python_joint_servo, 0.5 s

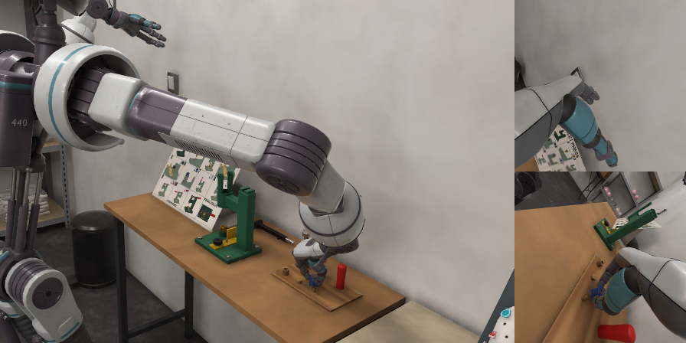R joints 69 85 -99 95 -29 31 52, 497 -539 38, 37 -2 -93, 20 98 6, 7, tips 21 38 153, 24 76 154, 9 54 84. L joints 61 43 -4 106 61 -85 104, 756 336 645, 48 -84 -27, -71 -55 44, 119, tips 21 14 152, 30 -130 154, 6 -130 154. Torso joints 549. Base. Camera -735 -1159 837, 78 53 -33, 57 -82 5
right.servo_j([1.213, 1.492, -1.733, 1.652, -0.513, 0.533, 0.903])
right.gripper.move(0.007)
right.move_thumb(0.021, 0.038, 0.153)
right.move_index(0.024, 0.076, 0.154)
right.move_middle(0.009, 0.054, 0.084)
left.servo_j([1.059, 0.757, -0.062, 1.854, 1.064, -1.484, 1.810])
left.gripper.move(0.119)
left.move_thumb(0.021, 0.014, 0.152)
left.move_index(0.030, -0.130, 0.154)
left.move_middle(0.006, -0.130, 0.154)
torso.move(0.549)
base.move(0.000, 0.000, 0.000)

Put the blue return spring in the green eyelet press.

right.servo_j([1.228, 1.590, -1.690, 1.853, -0.454, 0.397, 0.901])
right.gripper.move(0.000)
right.move_thumb(0.023, 0.054, 0.148)
right.move_index(0.026, 0.061, 0.149)
right.move_middle(0.009, 0.055, 0.080)
left.servo_j([1.059, 0.757, -0.063, 1.853, 1.063, -1.483, 1.809])
left.move_thumb(0.021, 0.013, 0.152)
